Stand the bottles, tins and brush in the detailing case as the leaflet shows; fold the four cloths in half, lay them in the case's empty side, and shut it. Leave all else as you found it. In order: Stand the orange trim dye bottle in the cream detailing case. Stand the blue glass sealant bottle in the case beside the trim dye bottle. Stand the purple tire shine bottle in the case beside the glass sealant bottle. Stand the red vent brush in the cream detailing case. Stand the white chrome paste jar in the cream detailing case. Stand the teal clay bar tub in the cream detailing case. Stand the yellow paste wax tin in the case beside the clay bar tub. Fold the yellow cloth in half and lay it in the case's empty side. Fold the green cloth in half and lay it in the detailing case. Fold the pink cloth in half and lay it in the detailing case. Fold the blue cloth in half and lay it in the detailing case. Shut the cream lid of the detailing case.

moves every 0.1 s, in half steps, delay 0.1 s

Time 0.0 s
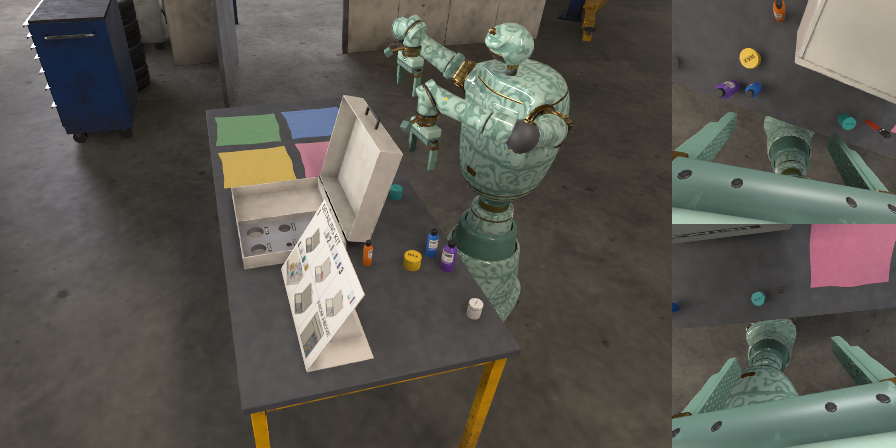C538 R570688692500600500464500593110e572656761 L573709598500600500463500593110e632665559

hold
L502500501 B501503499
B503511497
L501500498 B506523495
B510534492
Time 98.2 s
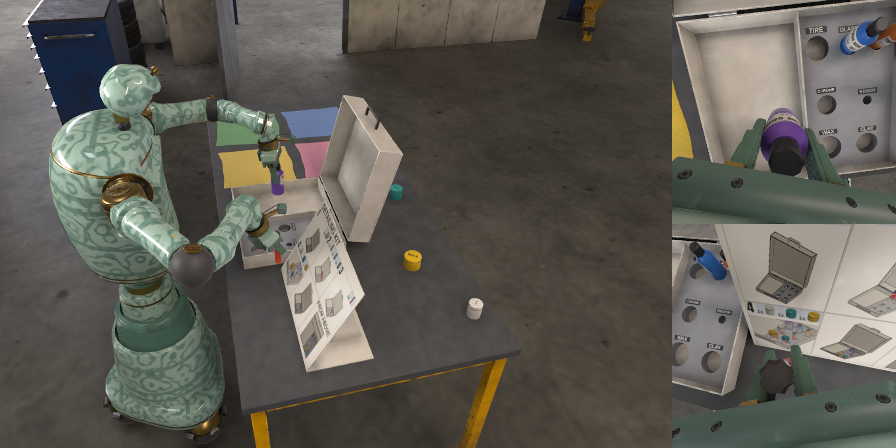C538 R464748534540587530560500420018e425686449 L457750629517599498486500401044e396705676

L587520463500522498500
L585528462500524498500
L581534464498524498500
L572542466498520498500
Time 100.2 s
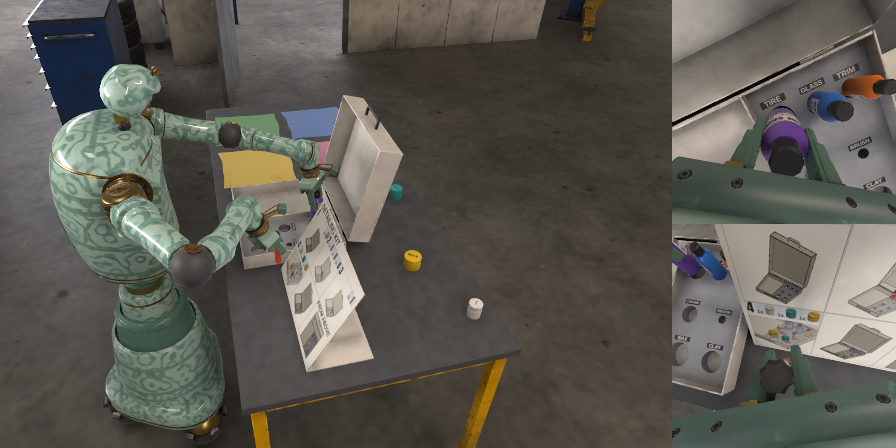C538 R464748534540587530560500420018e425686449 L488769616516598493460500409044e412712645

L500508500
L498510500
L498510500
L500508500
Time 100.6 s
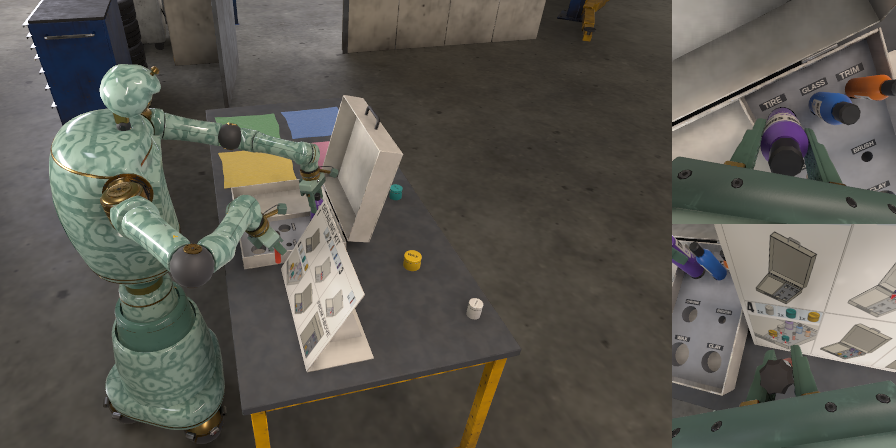C538 R464748534540587530560500420018e425686449 L488771616516598493460500409044e411713645

L500508500
L498510500
L498510500
L498510500
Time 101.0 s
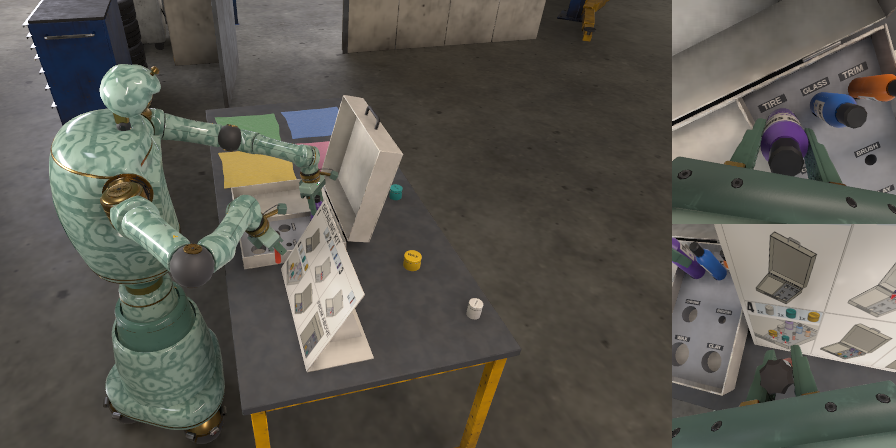C538 R464748534540587530560500420018e425686449 L488773616516598493460500409044e411714644

L500510500
L500510500
L498508500
L498508502
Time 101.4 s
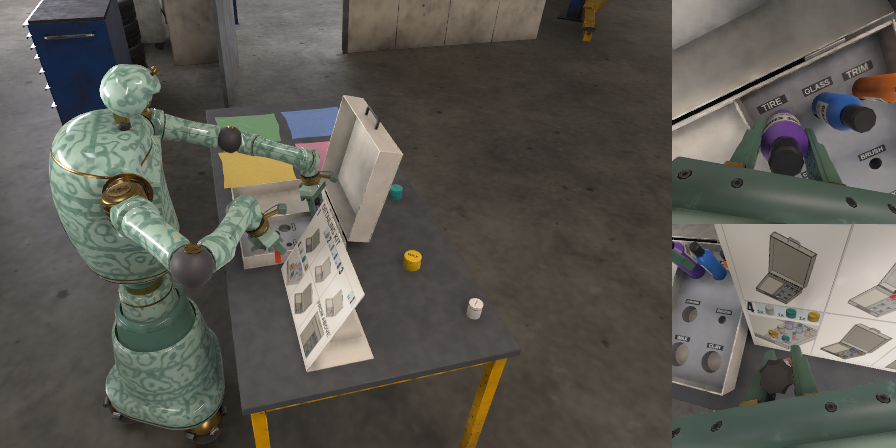C538 R464748534540587530560500420018e425686449 L488776616516598493460500409044e411715643

L500508502
L498498500
hold
L500498500
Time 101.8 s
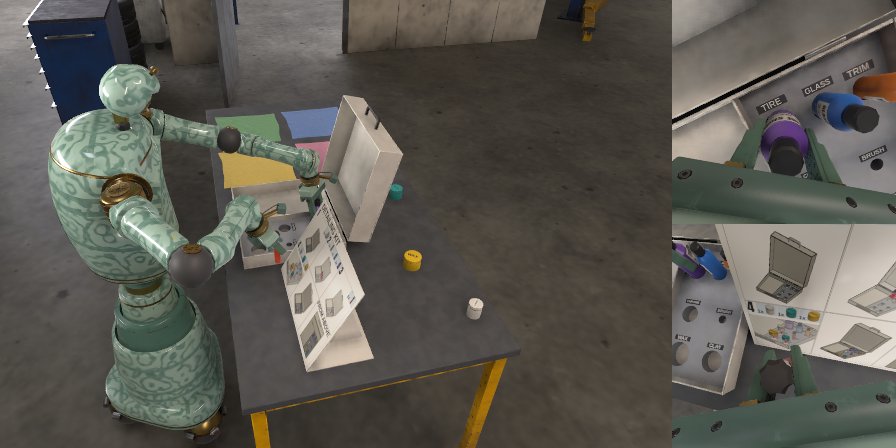C538 R463748534540587530560500420018e425686449 L488776616516598493460500409044e411716643

hold
hold
hold
L500498502500500500514
hold
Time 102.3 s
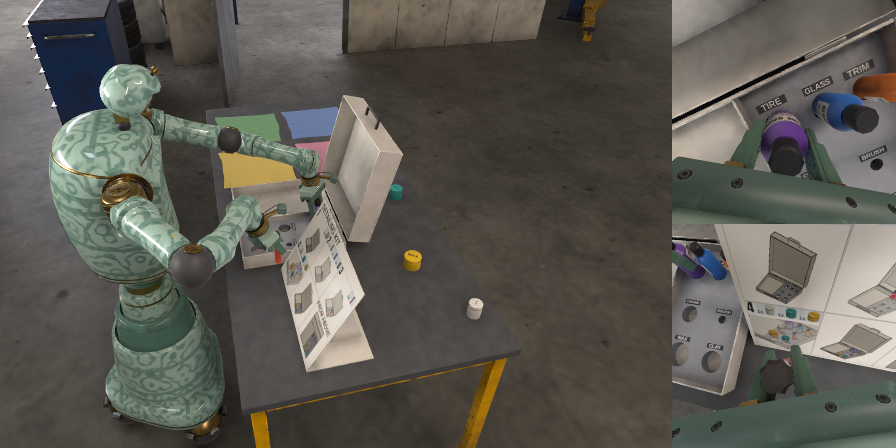C538 R464748534540587530560500420018e425686449 L488776616516598493460500409044e411715643

hold
hold
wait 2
L496486501
L494468501
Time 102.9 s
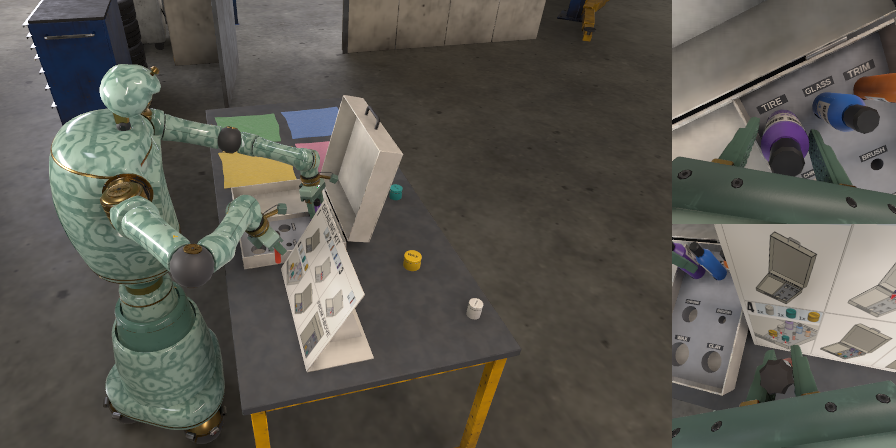C538 R464748534540587530560500420018e425686449 L488776616516598493460500409058e411715644

L489442504
L485422505
L476414507500496500500
L463416511500492500505
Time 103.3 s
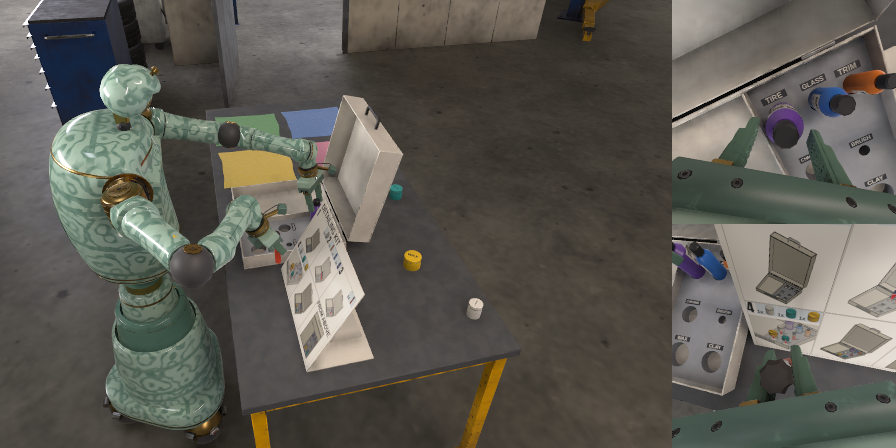C538 R464748534540587530560500420018e425686449 L486765617516598493460500409058e411712649

L443432517500484502500
R498498502 L426448522500476502507
R497502514500502500500 L414458523500472502500
R496506530500504500500 L409464526500470502504
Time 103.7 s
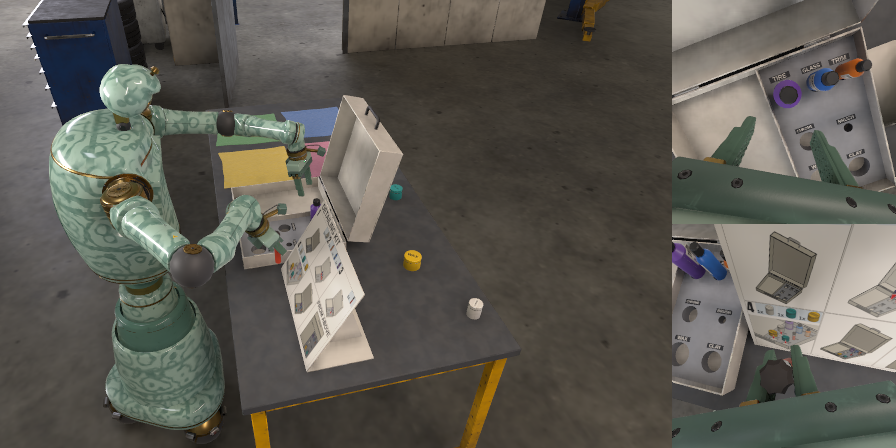C538 R464748535540587530560500420018e426686449 L473750621518598496472501404067e404706665

R495512556500508500497 L406472530498468502500
R492516578498510500500 L407476534498470502503
R489520594498510500500 L406484540499472504500
R490520598500512498500 L405490544499472504500
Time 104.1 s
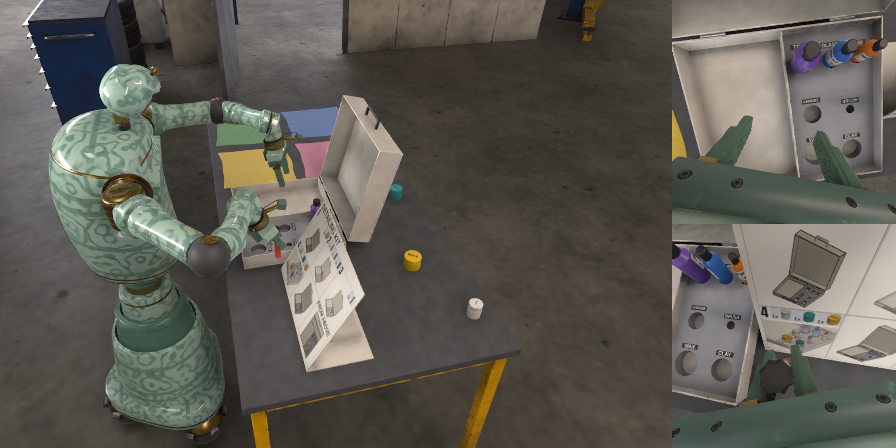C538 R462751548541587527555500416018e438688465 L454744627519598499494500400074e392701680

R490522598500512498500 L407494544500474502500
R492522596500512498500 L407494544500474502505
R504530591500512500500 L410494543500474502500
R518538583500510500500 L416494540500476502500
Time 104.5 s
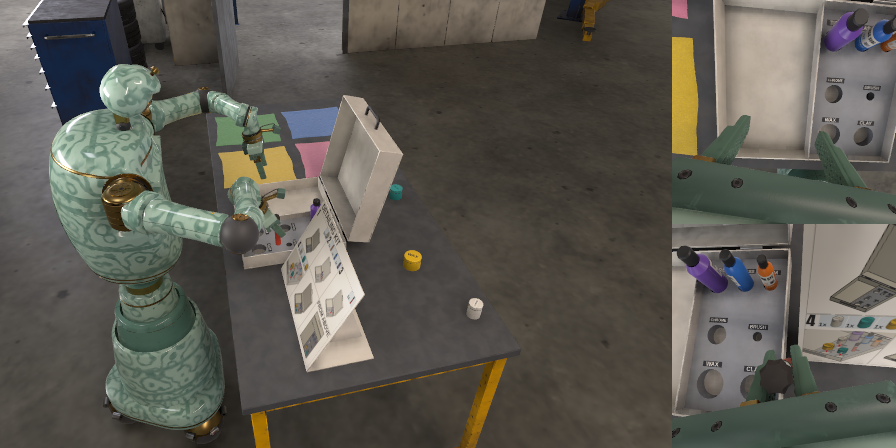C538 R461756566544587524548499412018e446690483 L437743635518598502510500401079e381698689

R528546571500508500500 L435496529500482502500
R531552557500506500500 L457498520500488502500
R525544538502504500500 L480500510500494502500
R516532520
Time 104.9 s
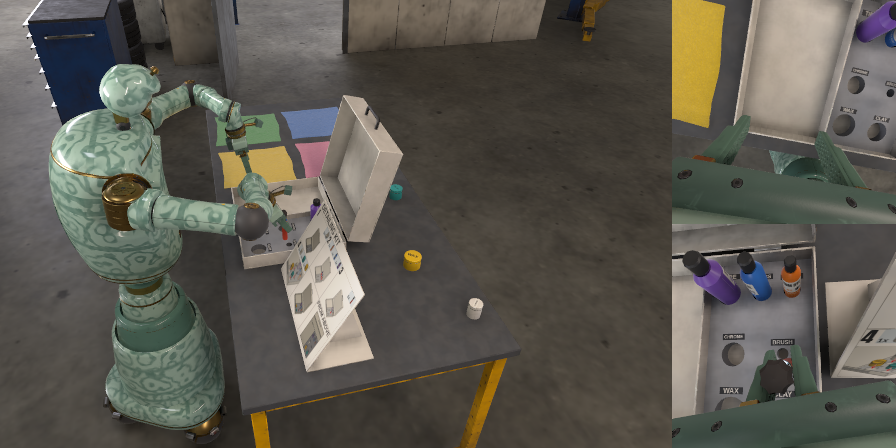C538 R466767583545587520542499409018e449698503 L423742642518598504524500403079e368695695

R509516506
L498498498
hold
hold
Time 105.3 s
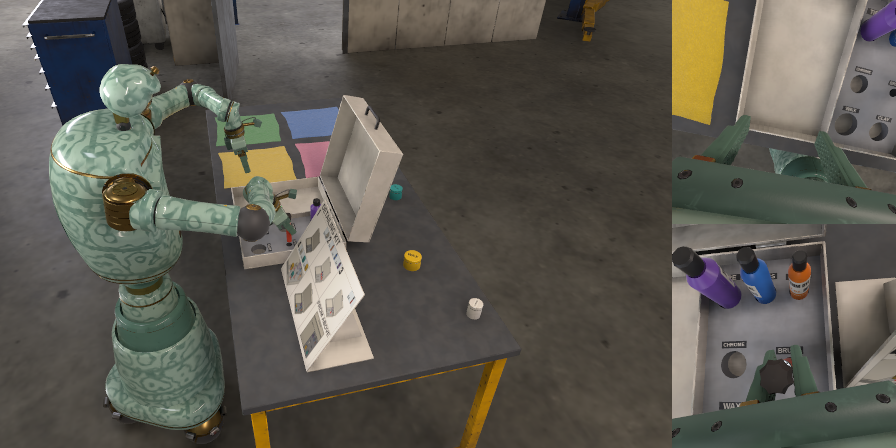C538 R468770584545587521541500409018e449700504 L423742642517598504524500403079e369695695

hold
R498500500
R498504500
R498508500
R498510500
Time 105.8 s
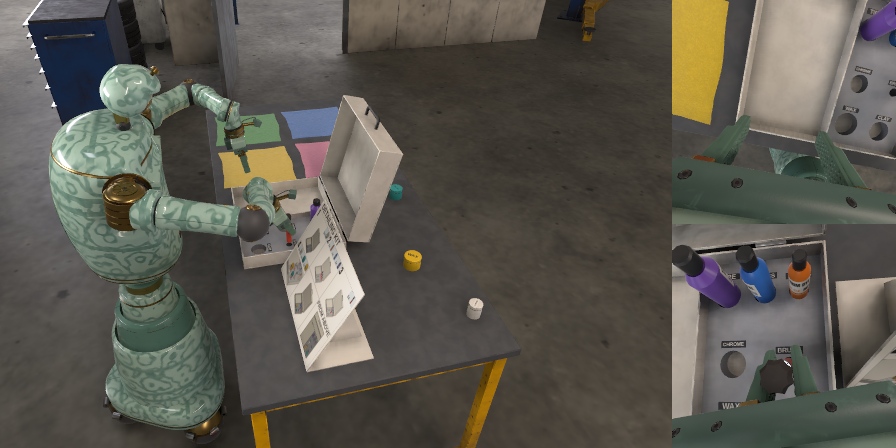C538 R468771584545587521541500409018e449701504 L423742642517598504524500403079e369695695

R498510500
R500510500
R500510500
R500510500
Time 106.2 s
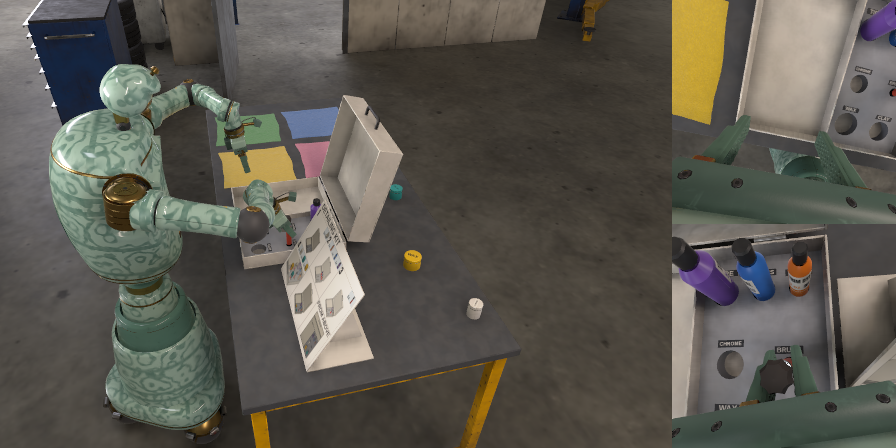C538 R468773585545587521541500409018e448702505 L423742642517598504524500403079e369695695

R498510500
R498510498e501498506
R498510498e501494506
R500510500e500494508
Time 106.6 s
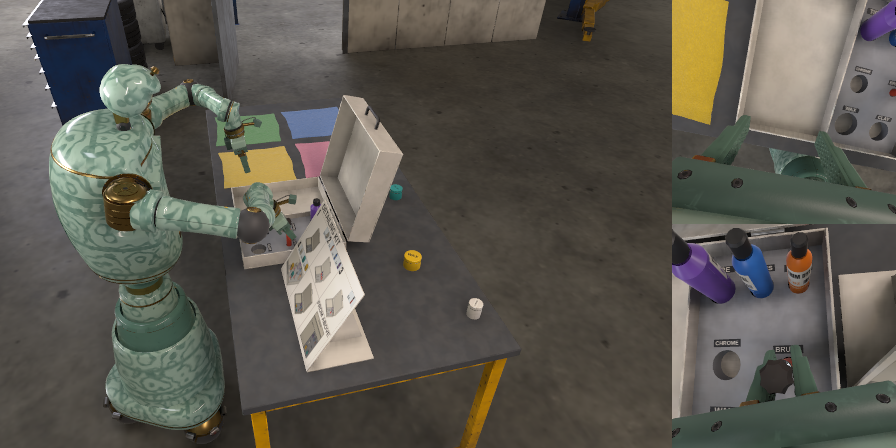C538 R468775584545587520541500409018e448702505 L423742642517598504524500403079e369695695

R500510500
R500510500
R498510500
R498510500
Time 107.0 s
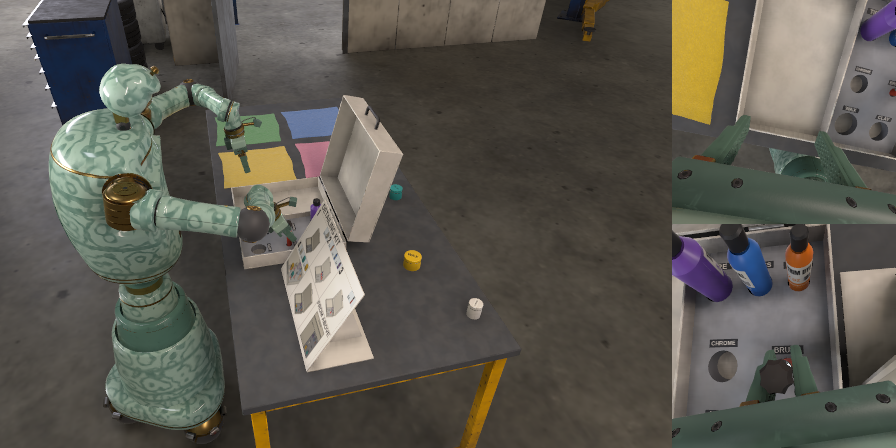C538 R468778584545587521541500409018e448703506 L423742642517598504524500403079e369695695

R498510500
R500510500
R500498500
hold
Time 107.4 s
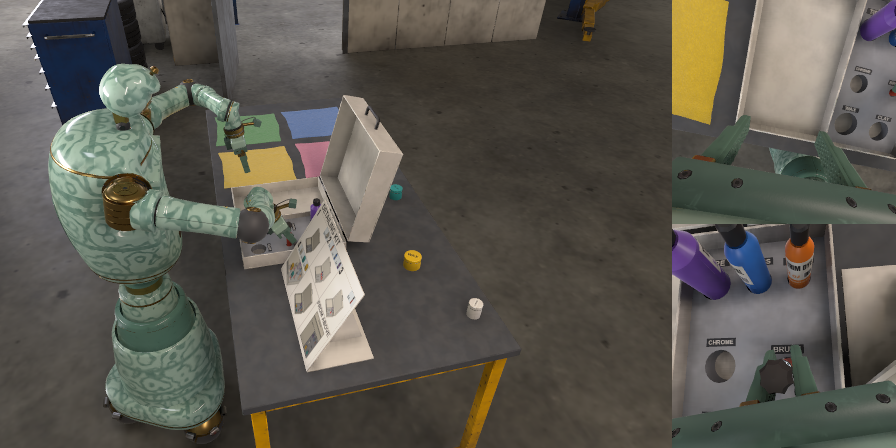C538 R468779584545587521541500409018e448703506 L423741642517598504524500403079e369695695

hold
hold
hold
R498500500
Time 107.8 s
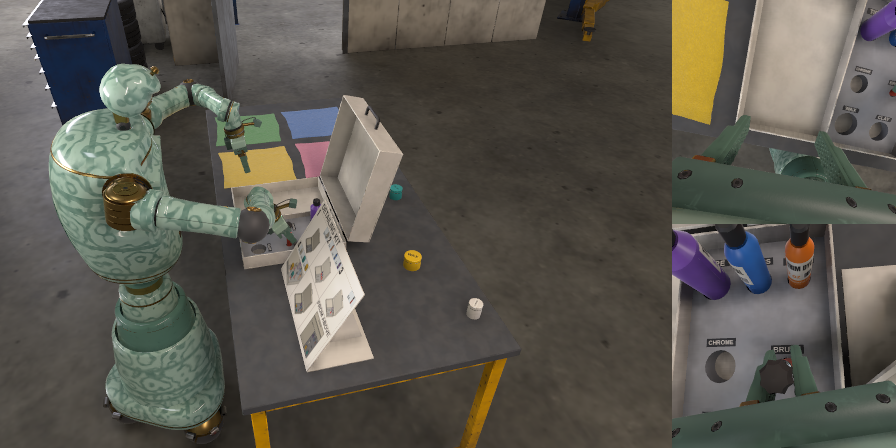C538 R468779584545587521541500409018e448703506 L423742642517598504524500403079e369695695

R498500500500500500522
hold
hold
hold
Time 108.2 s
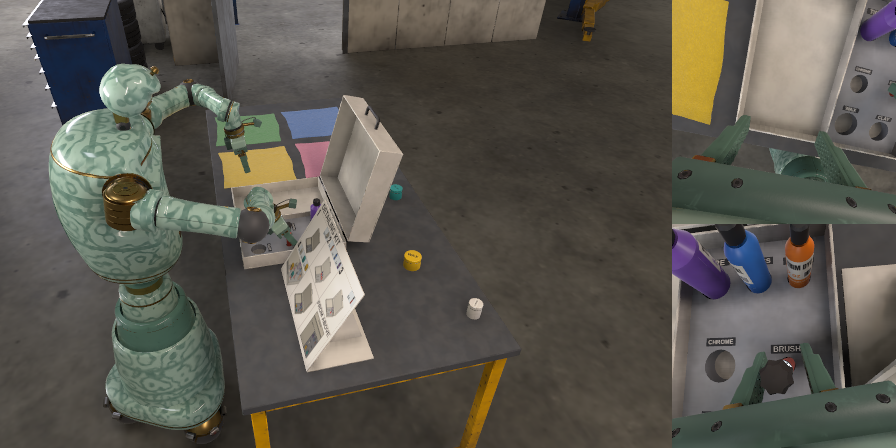C538 R468779584545587521541500409040e448703506 L423742642517598504524500403079e369695695

hold
hold
R496486497
R491472496
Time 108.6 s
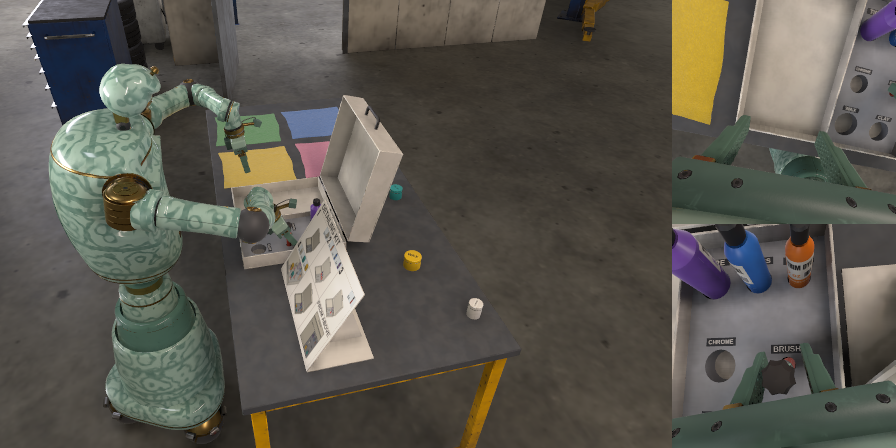C538 R468778584545587521541500409040e448703506 L423742642517598504524500403079e369695695

R481448492
R474432488
R471424482497502504500
R473426474496504509508
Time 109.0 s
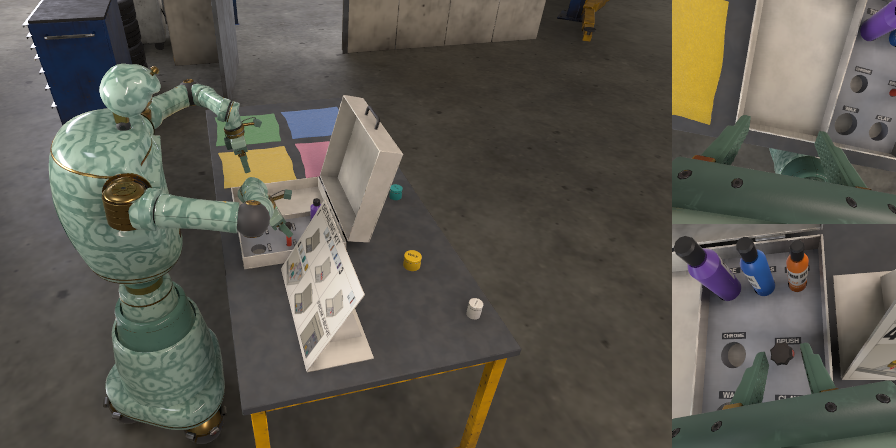C538 R464767582545587521541500409040e449697504 L423742642517598504524500403079e369695695

R473434462492508517500
R473444452489510522508
R473450443488510526500
R472456437490510527503
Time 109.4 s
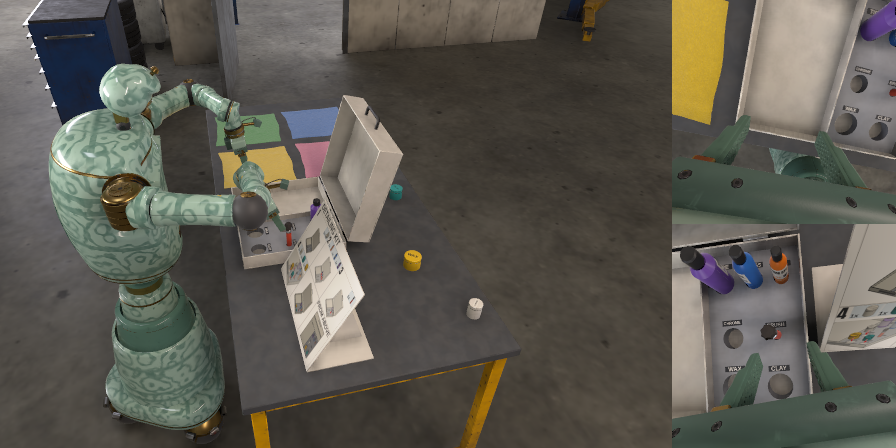C538 R457753573533594512535500407055e449684496 L423742642517598504524500403079e369695695

R472466427491510525500
R470474416491508523503
R472480410494508521500e477494424
R472484408494508519503e472498419
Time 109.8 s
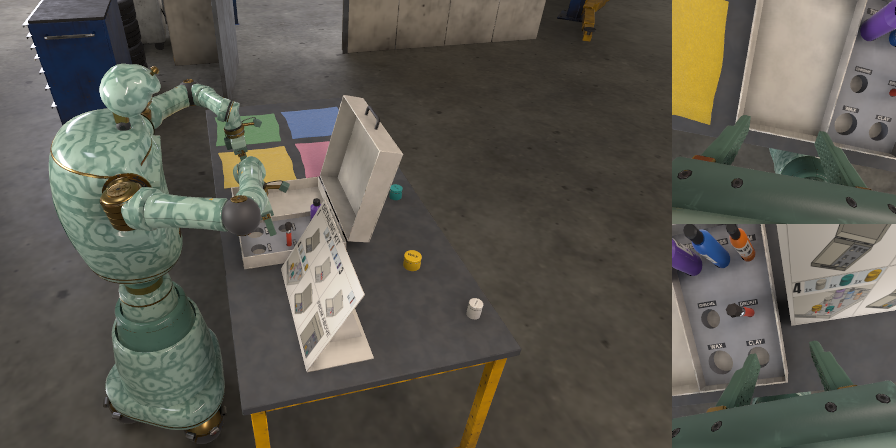C538 R452747556518598506530500404061e445680481 L423742642517598504524500403079e368695695

R472486410494508519500
R472488417494506517500
R478490436495506513500
R486494458496504507500
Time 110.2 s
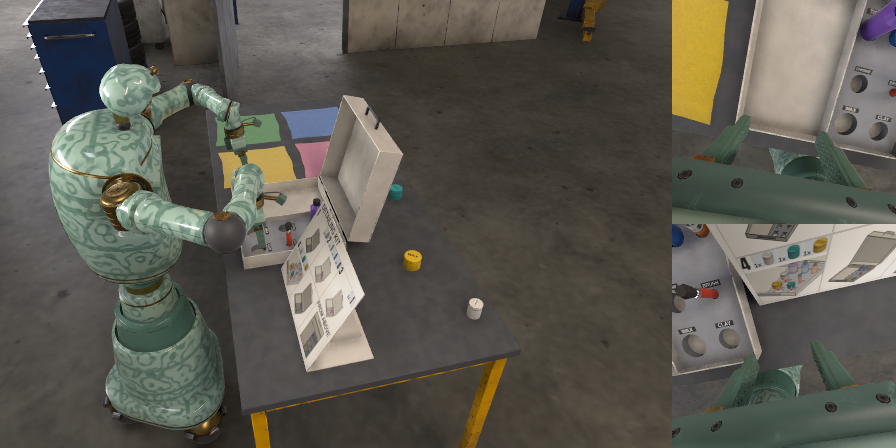C538 R447745541508600503525501403064e440680469 L423742642517598504524500403079e368695695

R492498480
R497500493
hold
R500498500500500502500
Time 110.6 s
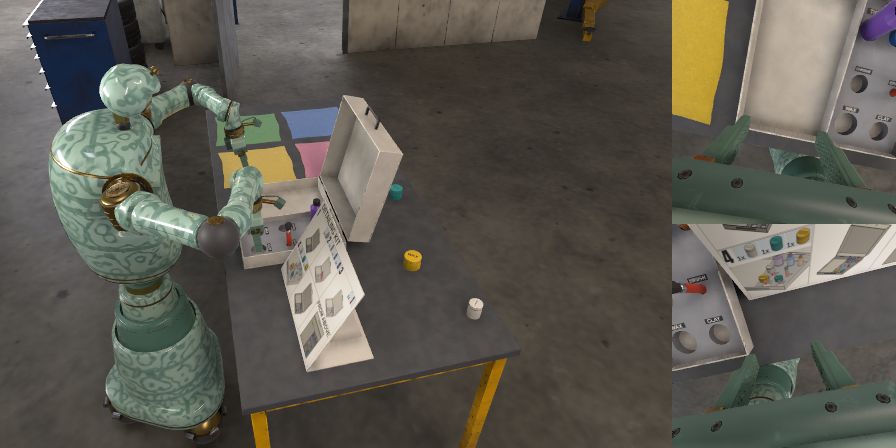C538 R446744537506600502524500403064e437679465 L423742642517598504524500403079e369695695

hold
hold
hold
B499498501
B498495501
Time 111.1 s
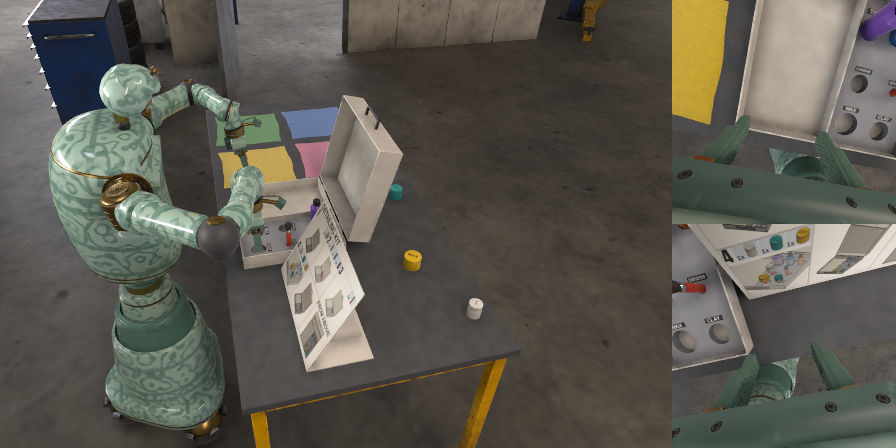C538 R446744537505600501524500403064e437679465 L423742642517598504524500403079e369695695

R498500498 B497491502
B496487503
B495484505
B493480506
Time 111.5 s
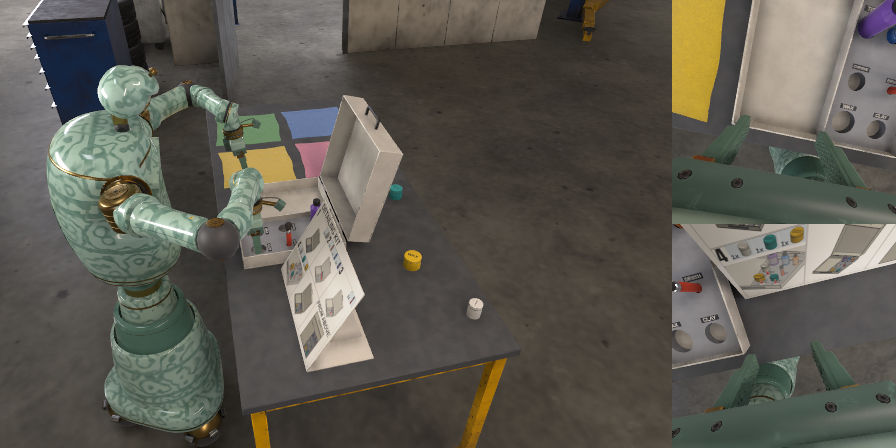C538 R446744534505600501525500403064e438679462 L422742639517598504525500403079e367695692

B492477507
B491473507
B490470508
B489467509
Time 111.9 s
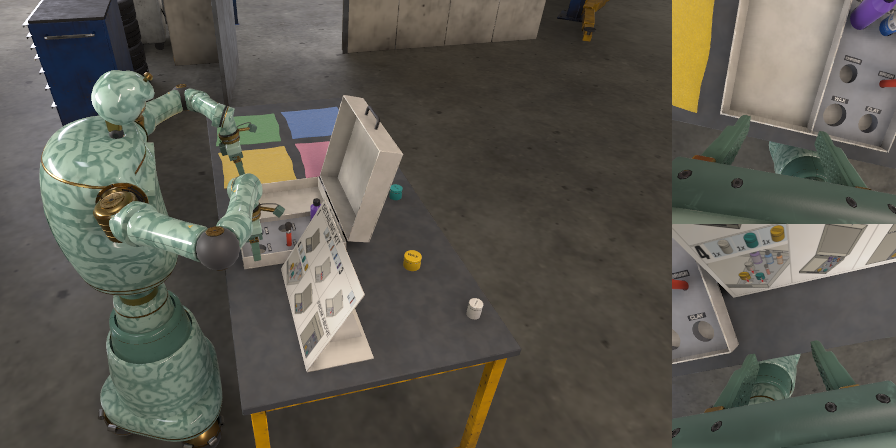C538 R446744525505600501527500404064e439679450 L420742629517598504527500404079e363695679

B488465510
B487461511
B486458512
B486456512
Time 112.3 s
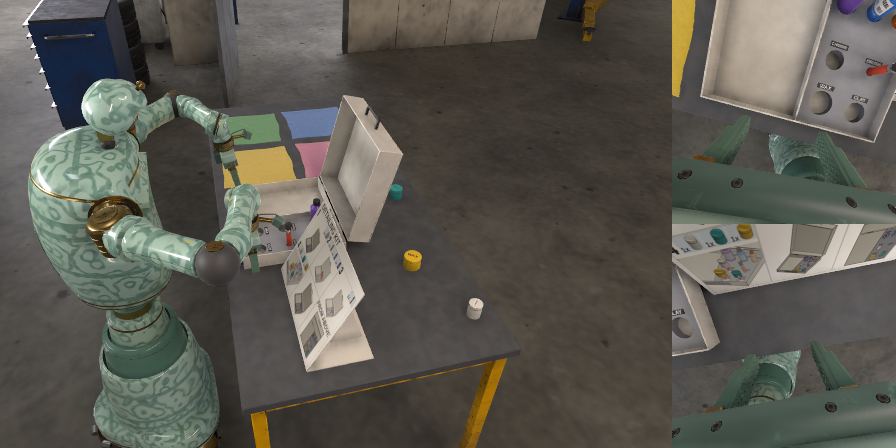C538 R446744514505600502529500404064e441679441 L417742617517598505530500404079e360695667

B485454513
B484452513
B483450514
B483449514
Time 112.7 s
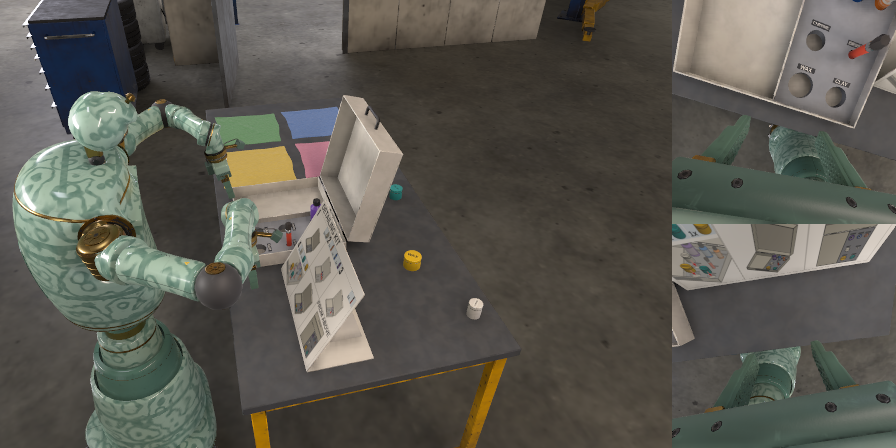C538 R446744495505600502533500406064e445679419 L413742597517598506534500406079e353695642

B483448515
B482447515
B482446515
B482444515
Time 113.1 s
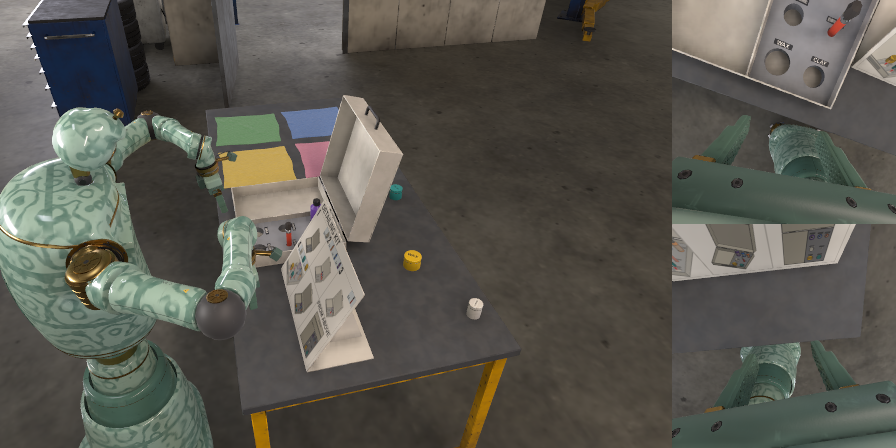C538 R448744476505600502538500407064e450679401 L410742577516598506538500407079e348695619

B482444516
B482444516
B482445515
B482445515
